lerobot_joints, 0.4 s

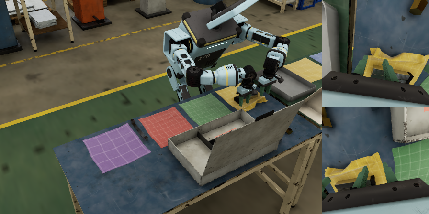R joints 117 21 -83 85 85 -94 64, 559 -80 59, 0 1 -100, 0 -100 -1, 43. L joints 117 24 -84 89 86 -94 63, 551 100 59, 0 0 -100, -2 -100 0, 43. Torso joints 339. Base. Camera 1695 -1349 1272, -68 41 -61, 52 85 -1
{"right_j1.pos": 116.8, "right_j2.pos": 20.8, "right_j3.pos": -83.3, "right_j4.pos": 84.8, "right_j5.pos": 85.3, "right_j6.pos": -94.2, "right_j7.pos": 63.7, "right_grip.pos": 39, "left_j1.pos": 117.3, "left_j2.pos": 24.3, "left_j3.pos": -84.3, "left_j4.pos": 88.9, "left_j5.pos": 85.8, "left_j6.pos": -94.0, "left_j7.pos": 63.1, "left_grip.pos": 39, "t1.pos": 339.2, "forward.pos": 0.0, "left.pos": 0.0, "turn_left.pos": 0.0}

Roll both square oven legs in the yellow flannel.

{"right_j1.pos": 116.0, "right_j2.pos": 18.8, "right_j3.pos": -83.7, "right_j4.pos": 79.0, "right_j5.pos": 84.0, "right_j6.pos": -93.0, "right_j7.pos": 59.9, "right_grip.pos": 39, "left_j1.pos": 116.4, "left_j2.pos": 22.4, "left_j3.pos": -84.7, "left_j4.pos": 84.0, "left_j5.pos": 84.6, "left_j6.pos": -92.9, "left_j7.pos": 60.1, "left_grip.pos": 39, "t1.pos": 339.2, "forward.pos": 0.0, "left.pos": -0.1, "turn_left.pos": 0.0}
